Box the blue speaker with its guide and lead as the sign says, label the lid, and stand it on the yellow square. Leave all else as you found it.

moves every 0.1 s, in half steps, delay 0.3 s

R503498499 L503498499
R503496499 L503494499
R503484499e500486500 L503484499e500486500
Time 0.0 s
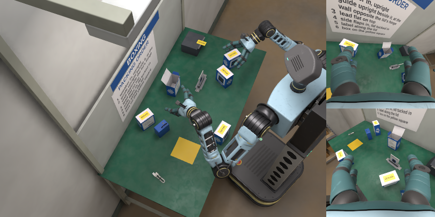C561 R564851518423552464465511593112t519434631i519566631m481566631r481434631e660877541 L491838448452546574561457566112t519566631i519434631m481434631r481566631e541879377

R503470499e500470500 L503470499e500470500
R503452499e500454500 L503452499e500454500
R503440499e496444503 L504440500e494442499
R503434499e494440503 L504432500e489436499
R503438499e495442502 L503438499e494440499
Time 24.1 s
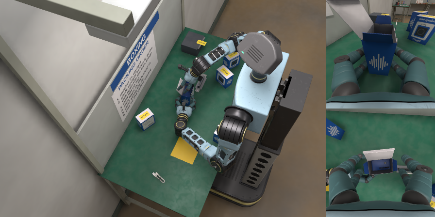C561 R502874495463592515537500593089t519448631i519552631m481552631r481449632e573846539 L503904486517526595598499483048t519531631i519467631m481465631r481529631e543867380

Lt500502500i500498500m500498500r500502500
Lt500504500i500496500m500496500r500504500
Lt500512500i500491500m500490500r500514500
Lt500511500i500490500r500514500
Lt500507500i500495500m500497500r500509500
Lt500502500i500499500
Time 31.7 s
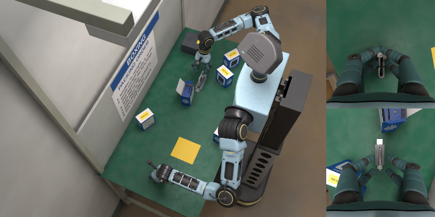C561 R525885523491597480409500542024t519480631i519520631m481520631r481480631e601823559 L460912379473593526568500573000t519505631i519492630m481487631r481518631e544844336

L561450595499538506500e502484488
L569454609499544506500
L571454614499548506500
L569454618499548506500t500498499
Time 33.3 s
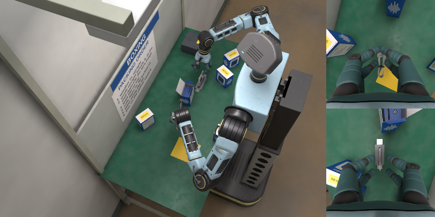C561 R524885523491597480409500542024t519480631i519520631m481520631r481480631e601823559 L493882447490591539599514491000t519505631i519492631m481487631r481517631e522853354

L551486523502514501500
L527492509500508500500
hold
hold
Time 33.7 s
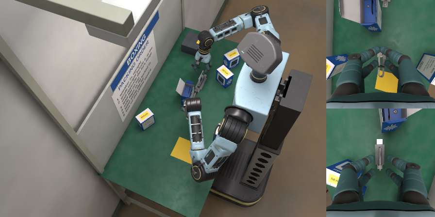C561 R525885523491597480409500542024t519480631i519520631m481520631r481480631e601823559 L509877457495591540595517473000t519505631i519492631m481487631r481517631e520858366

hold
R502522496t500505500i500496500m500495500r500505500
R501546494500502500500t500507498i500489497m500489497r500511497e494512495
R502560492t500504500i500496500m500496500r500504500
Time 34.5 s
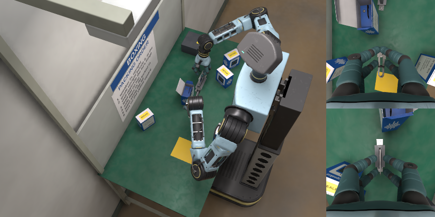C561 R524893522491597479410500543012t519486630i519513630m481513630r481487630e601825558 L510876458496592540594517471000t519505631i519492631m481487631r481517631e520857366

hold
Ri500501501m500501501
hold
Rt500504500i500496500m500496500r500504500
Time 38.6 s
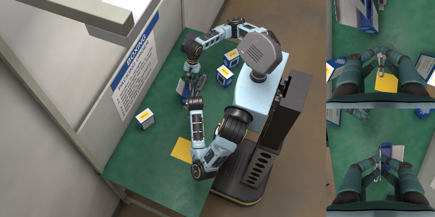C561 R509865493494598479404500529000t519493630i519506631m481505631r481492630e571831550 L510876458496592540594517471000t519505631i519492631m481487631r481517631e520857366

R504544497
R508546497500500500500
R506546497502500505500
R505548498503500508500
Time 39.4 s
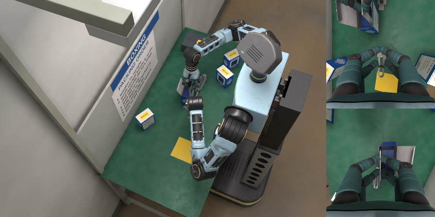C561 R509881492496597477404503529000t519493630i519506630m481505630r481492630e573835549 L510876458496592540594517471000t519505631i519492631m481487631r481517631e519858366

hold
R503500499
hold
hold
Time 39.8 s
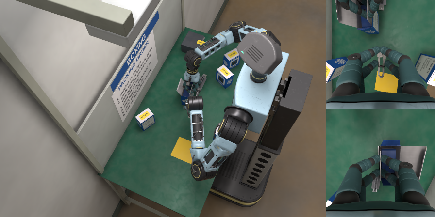C561 R509887492495597478404502529000t519493630i519506630m481505630r481492630e575837548 L510876458496592540594517471000t519505631i519492631m481487631r481517631e519858366

Rt500504498i500493497m500493497r500507497
Rt500501500i500501500m500499500r500499500
Rt500498500i500502500m500502500r500498500
Rt500496500i500504500m500504500r500496500
Rt500494500i500507500m500508500r500494500
Rt500494500m500508500
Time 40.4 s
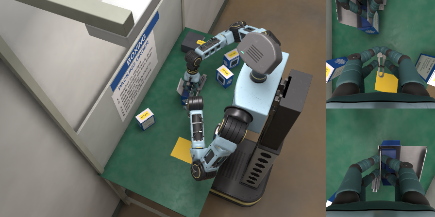C561 R509887492495597478404501529000t519492631i519508631m481507631r481490630e575837548 L510876458496592540594517471000t519505631i519492631m481487631r481517631e519858366

Rm500505500r500497500
hold
R501486498
R503464499
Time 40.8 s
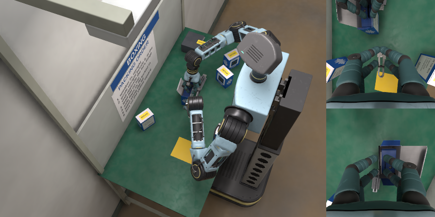C561 R509887492495597478404501529012t519486631i519514631m481514631r481485630e575837548 L510876458496592540594517471000t519505631i519492631m481487631r481517631e519858366

R502444501
R503434504
R503442504
R502464501
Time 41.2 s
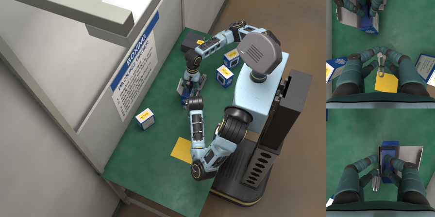C561 R510884492495597478404501529014t519485631i519515631m481515631r481485630e575836548 L510876458496592540594517471000t519505631i519492631m481487631r481517631e519858366

hold
hold
hold
R503498499
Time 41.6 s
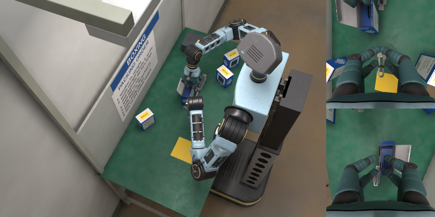C561 R510875493495597478404501529014t519485631i519515631m481515631r481485630e574834550 L510876458496592540594517471000t519505631i519492631m481487631r481517631e519858366

R504498502500502500500t500493500i500507500m500507500r500493500
R506498514499514502500t500481500i500519500m500519500r500481500
R511500531498528504500t500471500i500530500m500530500r500470500
R519502550500546504500t500466500i500536500m500536500r500464500
R526502566499562506500t500470501i500533500m500533500r500468501 L500500504
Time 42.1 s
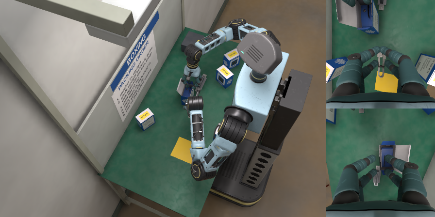C561 R510875493495597478404501530022t519480631i519518631m481518631r481482631e573833550 L510876458496592540594517471000t519505631i519492631m481487631r481517631e519858366

R530502577497572505500i500524499m500524499r500476500 L497498528
R530502581497574505500t500489499r500487499 L493498557
R530502581497576505500 L493498596
R529502583499576506500e578454523 L496500624502498501500
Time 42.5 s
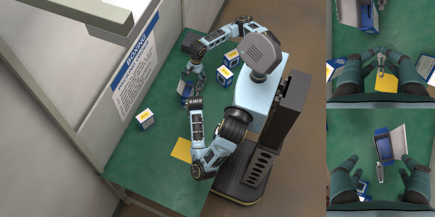C561 R513875503484597480420499559106t519438632i519561632m481560632r481440632e586831555 L510877459496592540594517471000t519505631i519492631m481487631r481517631e519858368

R527502582499576506500e573448520 L498498641
R527502582499576506500 L497496643
R525502581497576505500 L498494623
R525502581497576505500 L497496596
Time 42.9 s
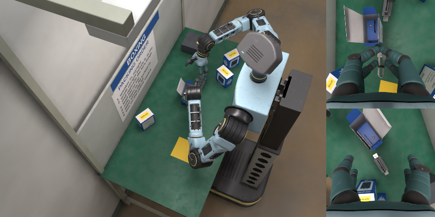C561 R517876516475596487448498586112t519434631i519566631m481566631r481435631e597826558 L509877474496592540594517472000t519505631i519492631m481487631r481517631e517860381

R524500578497576505500 L499496558
R525500572499572506500
R525500560499562506500
R521500545500548504500
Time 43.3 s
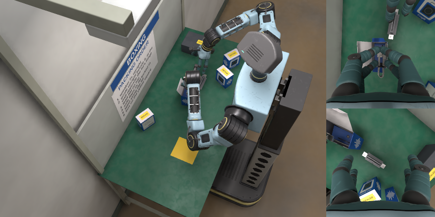C561 R521876531469595498491499600112t519434631i519566631m481566631r481434631e607817560 L508876495496592540594517472000t519505631i519492631m481487631r481517631e515858402

R514498525501530503500
R508498511
hold
hold
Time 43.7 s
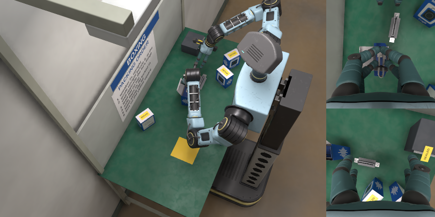C561 R525877541467594509527500596112t519434631i519566631m481566631r481434631e614810561 L508876497495591541594517472000t519505631i519492631m481487631r481517631e515857405

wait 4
L500500496
R500498496
hold
hold
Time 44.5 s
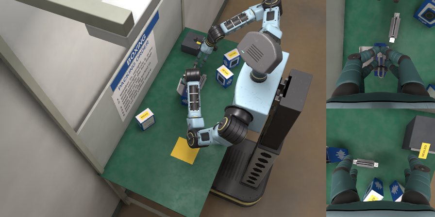C561 R525876542467594510529500596112t519434631i519566631m481566631r481434631e614809560 L508876497495591541594517472000t519505631i519492631m481487631r481517631e515857404

hold
L493516501
L486532501
L483542502
L486544501
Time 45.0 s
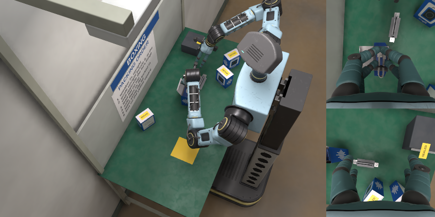C561 R525876542467594510529500596112t519434631i519566631m481566631r481434631e614810561 L508876497495591541594517472000t519505631i519492631m481487631r481517631e515857404

L493540501
L496536498t500499499
L499524497
hold
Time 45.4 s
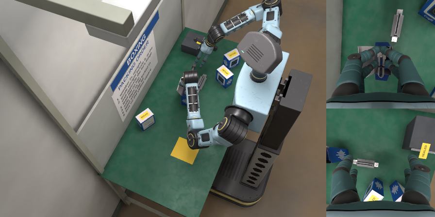C561 R525876542467594510529500596112t519434631i519566631m481566631r481434631e614810560 L505883497495591540594517472000t519505631i519492631m481487631r481517631e516857403

Lt500498499
hold
hold
Lt500499500i500502499m500505498r500494498
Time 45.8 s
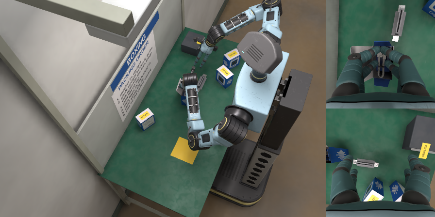C561 R525876542467594510529500596112t519434631i519566631m481566631r481434631e614810560 L505887498495591541594517472000t519506630i519492631m481487631r481517631e517858402

Lt500506501i500496500m500500499r500498499
Lt500513501i500489501m500495500r500502500
Lt500514501i500488501m500494500r500503500
Lt500508500m500494500r500503500
Lm500494500
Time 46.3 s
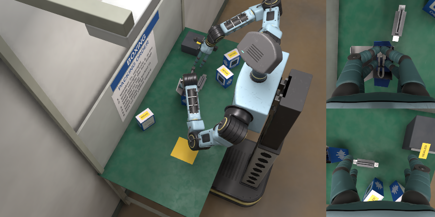C561 R525876542467594510529500596112t519434631i519566631m481566631r481434631e614810561 L505887498495591541594517472000t519507631i519492630m481486631r481517631e517858402

hold
Lm500495501r500502500
L502488496m500495501
L505466494m500495501r500503500
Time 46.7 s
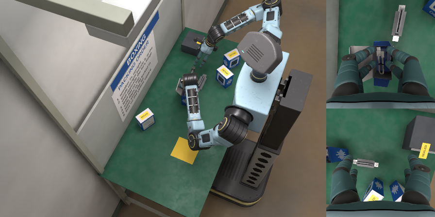C561 R525876542467594510529500596112t519434631i519566631m481566631r481434631e614810560 L505887498495591541594517472023t519520631i519480632m481482630r481519631e517858402

L508446493
L510434489m500499500r500501500
L510442489m500502500r500499500
L506462492
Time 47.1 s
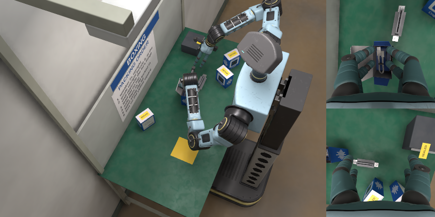C561 R525876542467594510529500596112t519434631i519566631m481566631r481434631e614810560 L505886497495591541594517472024t519520631i519480632m481478631r481520631e516858402

hold
hold
Lm500501500
hold
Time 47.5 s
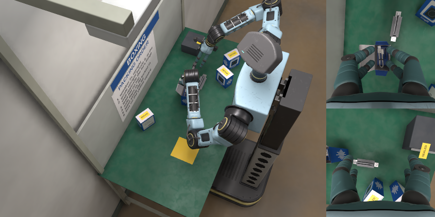C561 R525876542467594510529500596112t519434631i519566631m481566631r481434631e614810561 L506876496495591541594517472024t519520631i519480632m481478631r481520631e515857404

R498498495 L500496496503500499500t500506500i500494499m500495500r500506500
R485498481 L497474485513502493500t500518500i500483499m500483500r500518500
R470496462 L490454468527504487500t500528500i500472500m500472500r500529500
R454492433 L475456431543506478500t500526500i500473500m500473500r500527500
R444486409 L465478398558506472500
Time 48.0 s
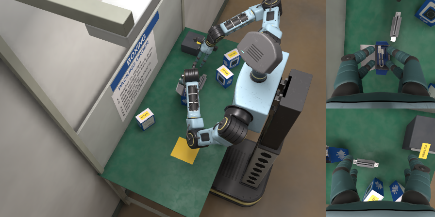C561 R525876542467594510529500596112t519434631i519566631m481566631r481434631e614810560 L506875496495591541594517472026t519521631i519479631m481479631r481521631e515857404

R442482391500500500500 L460530386567508467500
R448480380e395584467 L465580396570508465500
R458484374e393574459 L470622419570506465500
R465488373e393566450 L475640440569502468500
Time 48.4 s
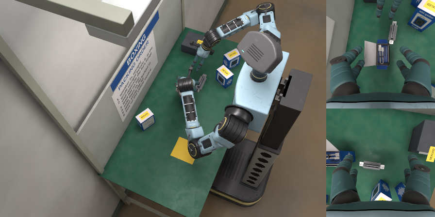C561 R517875531467594510529500596112t519434631i519566631m481566631r481434631e602825558 L502869485509577563595511472086t519552632i519449631m481449632r481551631e521861381

R465498378e396560441 L481630458560500473500
R465506387e405552436 L487606473547498479500
R468516406e426540443 L494566486529498488500
R476520429e449528455
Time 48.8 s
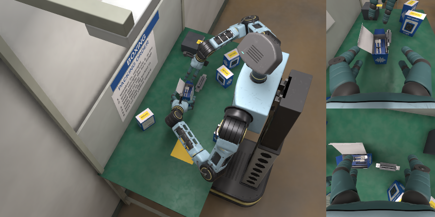C561 R510873510467594510529500596112t519434631i519566631m481566631r481434631e583837550 L498888473526543586595502470089t519553631i519447631m481448631r481553631e534863368

R488514458
R497508480
L503500499
L503500499500502500500
